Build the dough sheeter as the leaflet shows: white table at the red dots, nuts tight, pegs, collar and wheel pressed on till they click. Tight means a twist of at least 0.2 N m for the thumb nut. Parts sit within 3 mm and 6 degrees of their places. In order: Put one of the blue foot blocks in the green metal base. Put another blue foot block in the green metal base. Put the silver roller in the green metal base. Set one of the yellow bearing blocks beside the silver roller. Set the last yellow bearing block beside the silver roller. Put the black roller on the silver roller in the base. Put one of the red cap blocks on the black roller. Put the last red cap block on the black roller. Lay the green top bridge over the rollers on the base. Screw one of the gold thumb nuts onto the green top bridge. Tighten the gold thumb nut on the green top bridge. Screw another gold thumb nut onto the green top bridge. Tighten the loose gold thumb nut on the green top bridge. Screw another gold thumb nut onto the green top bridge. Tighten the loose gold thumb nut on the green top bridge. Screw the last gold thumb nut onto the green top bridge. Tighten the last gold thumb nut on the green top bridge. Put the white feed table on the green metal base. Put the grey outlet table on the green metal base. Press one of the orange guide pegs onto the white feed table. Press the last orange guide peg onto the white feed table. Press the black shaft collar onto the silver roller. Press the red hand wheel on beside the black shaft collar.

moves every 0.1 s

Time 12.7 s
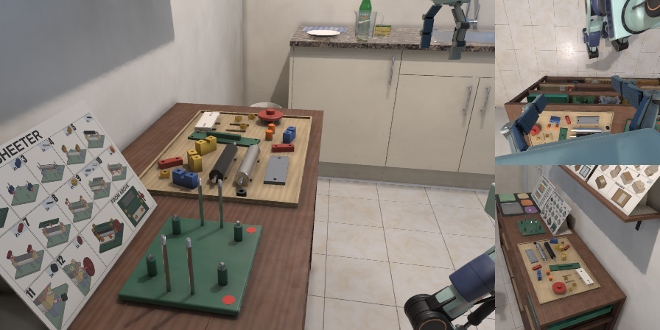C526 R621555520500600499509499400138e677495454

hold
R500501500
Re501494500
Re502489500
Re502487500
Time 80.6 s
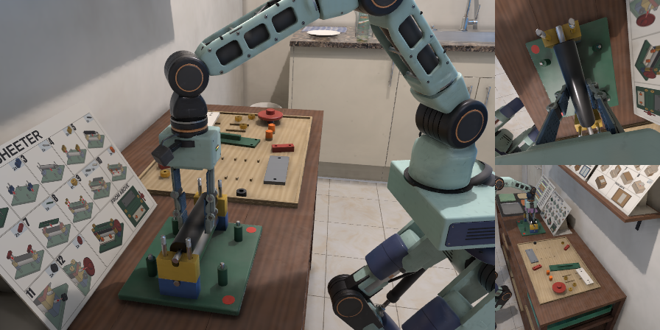C526 R477613421501600498402501520038e554511447

hold
hold
R500488500499500500500
R500478500
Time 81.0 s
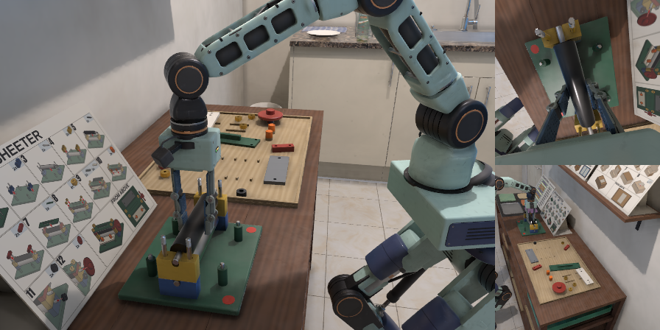C526 R477612421501600498402501520038e555511447

R500471500
R501474500
R500482500
R500491501
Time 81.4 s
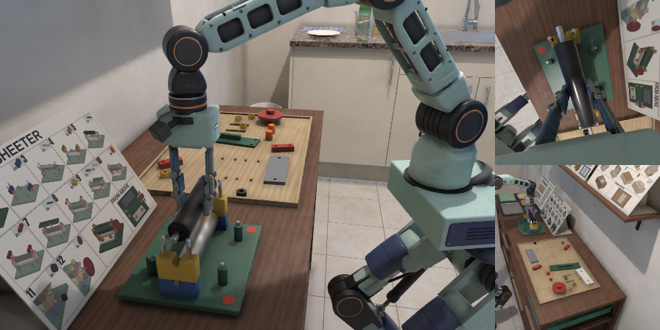C526 R477602421501600498402501520038e557509448

hold
R500498500
hold
hold
R500507500
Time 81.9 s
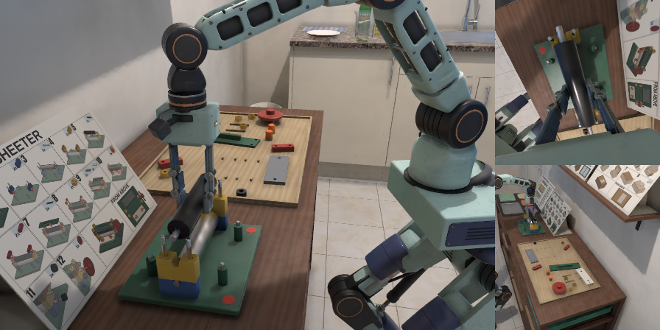C526 R476602421501600498402501520038e557508448

R499515500e494504501
R500516500e494504501
R500511500e496503500
R501509499e497503499
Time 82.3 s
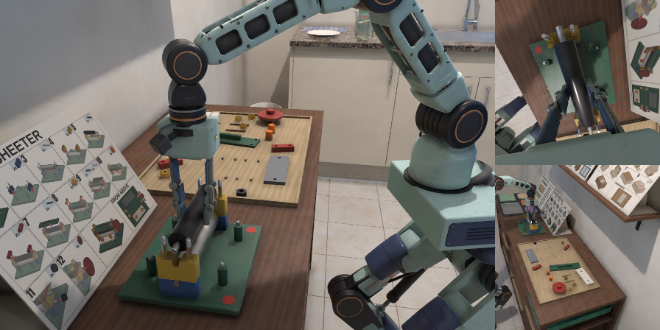C526 R476609421501600498402501520038e555510448

R500510500e497503499
R500510500e496503499
R501509500
R501505500500500500500
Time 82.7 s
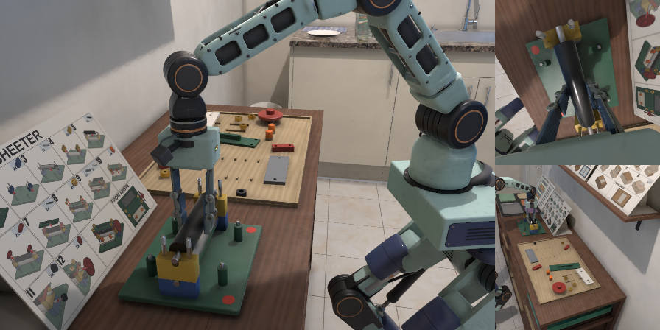C526 R476613421501600498402501520038e554511447

hold
hold
R500488500
R500477500
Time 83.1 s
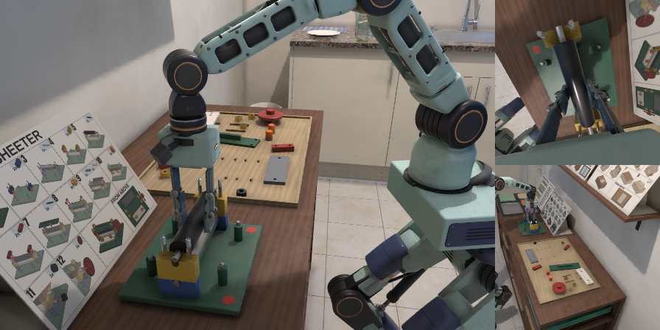C526 R476611421501600498402501520038e554511447

R500471500
R500474501
R500482500
R500490500
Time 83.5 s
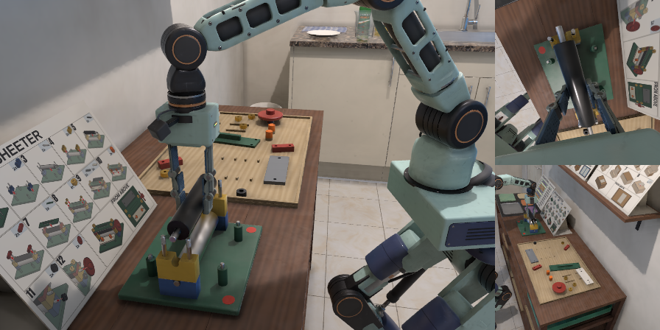C526 R476602421501600498402501520038e557509448

hold
hold
hold
hold
R501508501
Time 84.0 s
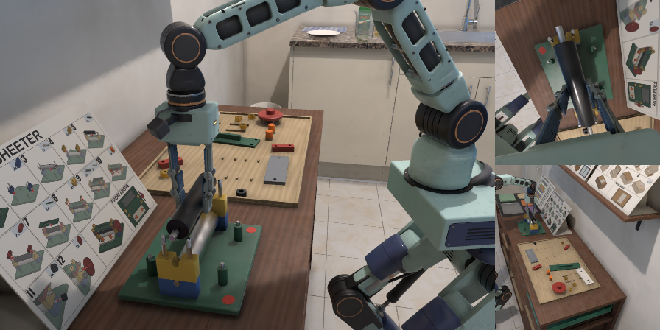C526 R476601421501600498402501520038e557509448

R501516501
R500516500
R500512500
R500510500
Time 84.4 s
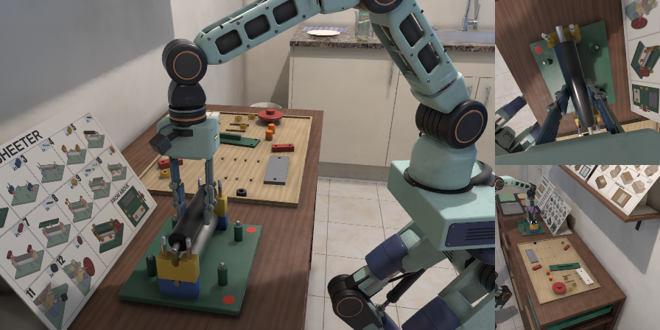C526 R476609421501600498402501520038e555510448

R500510500
R500510500
R501510500
R501506500
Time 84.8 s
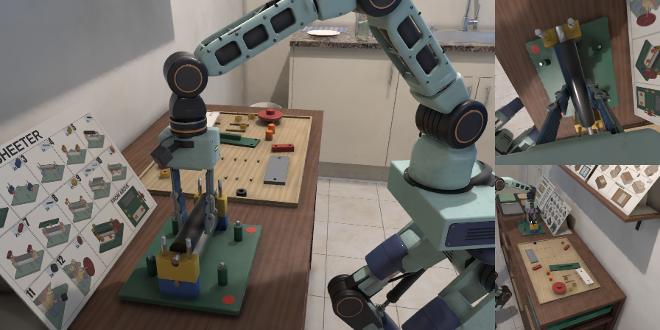C526 R476613421501600498402502520038e554511447

hold
hold
R500499500500500500515
hold
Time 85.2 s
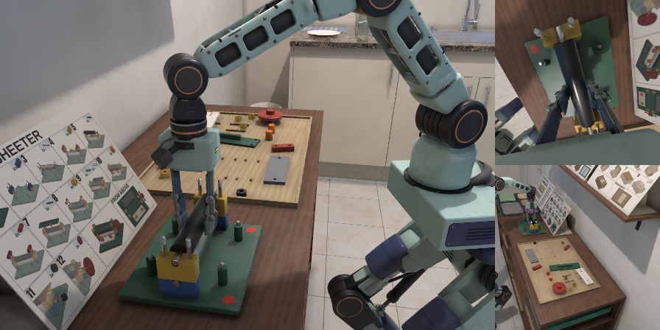C526 R476614421501600499402501520041e554512447

hold
hold
hold
hold
R500485501
